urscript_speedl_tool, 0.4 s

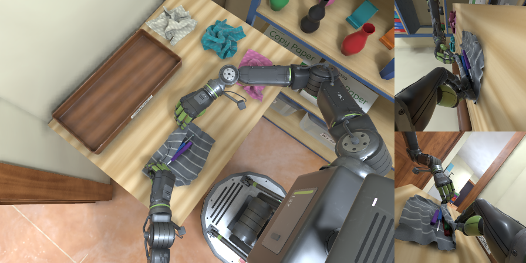R -40 882 252, -51 74 -43, -57 -67 -48, 0, tips 14 42 125, 21 52 126, 5 47 125, -13 47 122, -28 49 110. L -136 887 94, -59 62 52, -58 12 -80, 0, tips 16 -42 123, 22 -55 125, 4 -54 125, -13 -50 122, -28 -52 110. Base. Camera 933, 1 97 25, 100 -1 0

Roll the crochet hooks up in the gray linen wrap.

speedl(in_tool([0.001, 0.015, -0.022, 0.10, -0.33, -0.08]), a=5) # right
rq_move(255) # right
set_thumb([0.000, 0.000, 0.000]) # right
set_index([0.000, 0.000, 0.000]) # right
set_middle([0.000, 0.000, 0.000]) # right
set_ring([0.000, 0.000, 0.000]) # right
set_little([0.000, 0.000, 0.000]) # right
speedl(in_tool([-0.029, -0.001, -0.004, 0.01, -0.08, 0.00]), a=5) # left
rq_move(254) # left
set_thumb([0.000, 0.000, 0.000]) # left
set_index([0.000, 0.000, 0.000]) # left
set_middle([0.000, 0.000, 0.000]) # left
set_ring([0.000, 0.000, 0.000]) # left
set_little([0.000, 0.000, 0.000]) # left
set_base([0.000, 0.000, 0.000])
